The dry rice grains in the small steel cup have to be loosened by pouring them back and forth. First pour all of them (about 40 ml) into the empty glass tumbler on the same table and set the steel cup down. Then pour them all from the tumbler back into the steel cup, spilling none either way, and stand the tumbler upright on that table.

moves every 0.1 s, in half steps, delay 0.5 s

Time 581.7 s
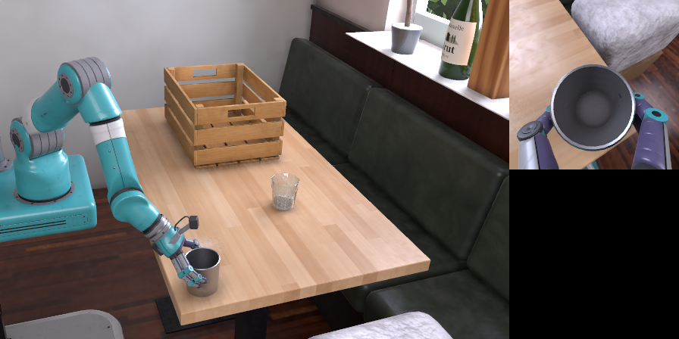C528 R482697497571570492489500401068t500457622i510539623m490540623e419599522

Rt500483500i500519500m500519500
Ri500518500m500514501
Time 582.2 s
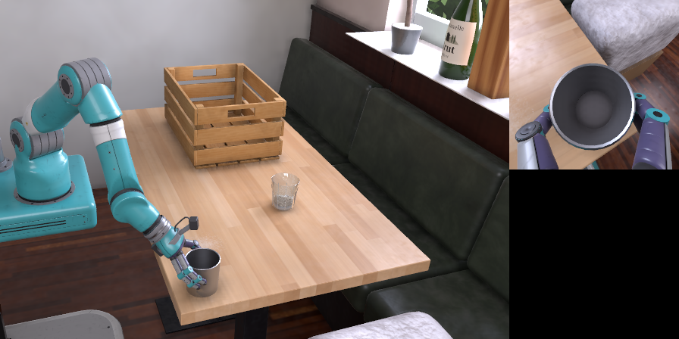C528 R482697497571570492489500401075t500453621i510542623m490543623e419599522

hold
hold
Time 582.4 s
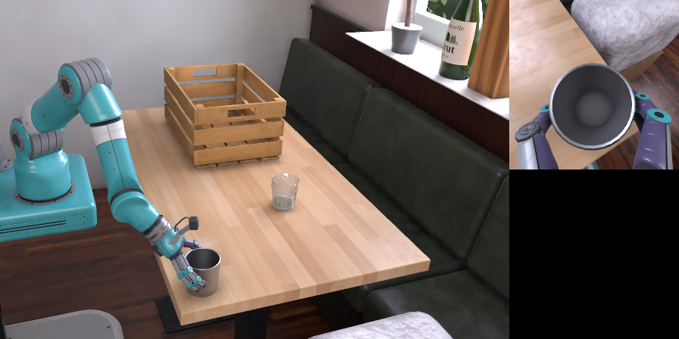C528 R482697497571570492489500401092t500445622i510551624m490552624e419599522

R500498500
R500484500
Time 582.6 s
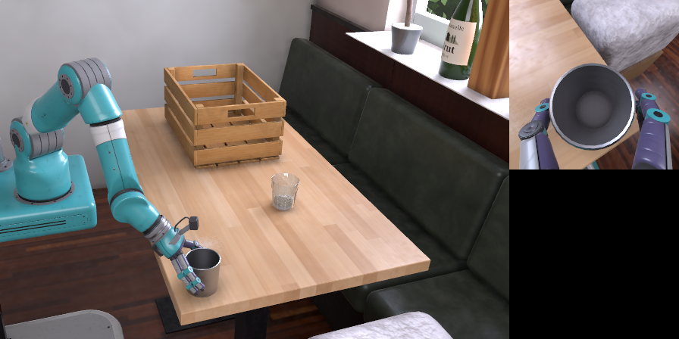C528 R482697497571570492489500401106t500437621i510562623m490561623e419599522

R501466502
R503440510
R511416522500498500500
R525414545500490500500
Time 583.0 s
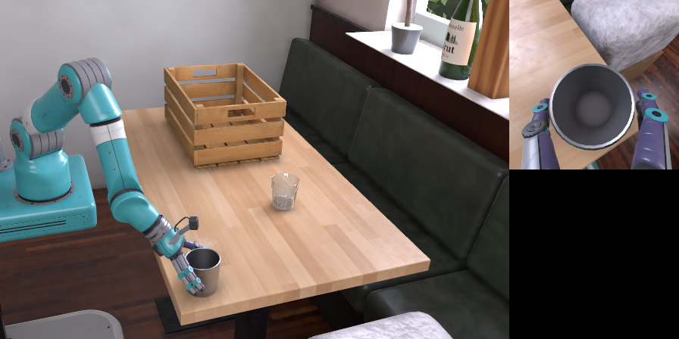C528 R482697497571570492489500401106t500436622i510563623m490563623e419599522

R540428569500480500500
R549448585500472500500
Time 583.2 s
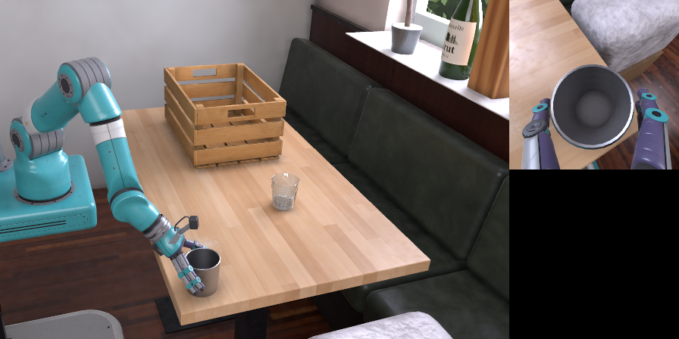C528 R482696497571570492488500401106t500436622i510563623m490563623e419598522

R554464593500470500500
R556476597502470499500
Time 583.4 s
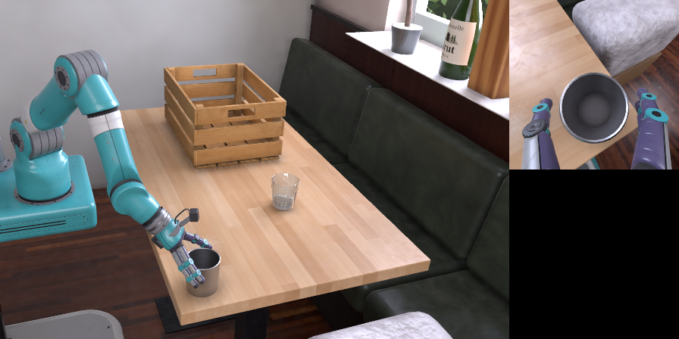C528 R482690498571570492488500401106t500436622i510563623m490563623e416594525

R557484598502472499500
R557492601502474499500
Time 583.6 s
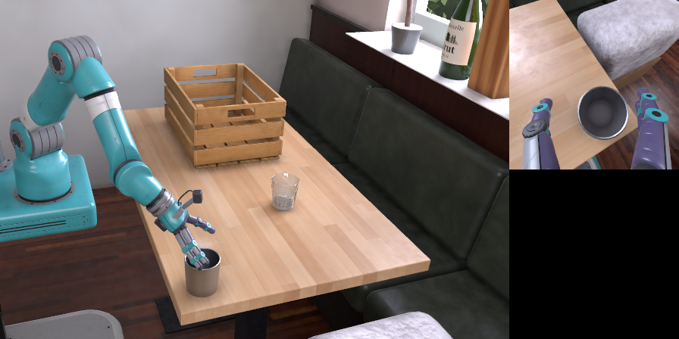C528 R485681502571570494491500400106t500436622i510563623m490563623e413589531

R557496601500474500500
R557498601500474500500
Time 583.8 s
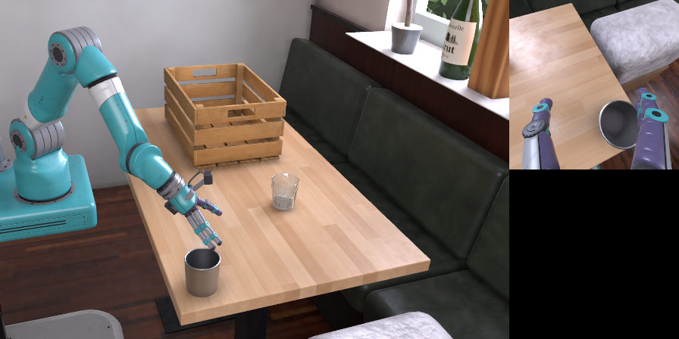C528 R490675511571570500501499400106t500436622i510563623m490563623e412586536

R557500601502476499500
R559502600502480499500
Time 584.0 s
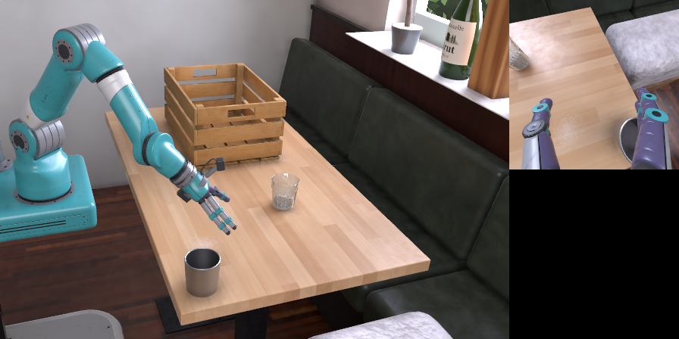C528 R497672525571570510514499401106t500436622i510563623m490563623e415587541

R559504600502482499500
R557508601502482499500
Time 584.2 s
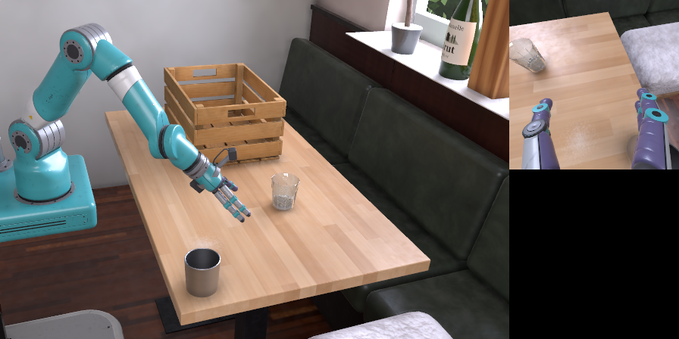C528 R503671535569570516523499403106t500436622i510563623m490563623e419588544

R557510601502484499500
R556510597502486499500
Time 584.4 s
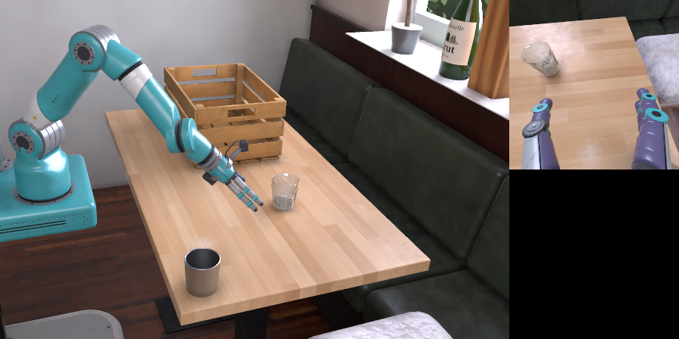C528 R508671544568571521530499405106t500436622i510563623m490563623e421589546

R552512590502490499500
R542512573502494499500
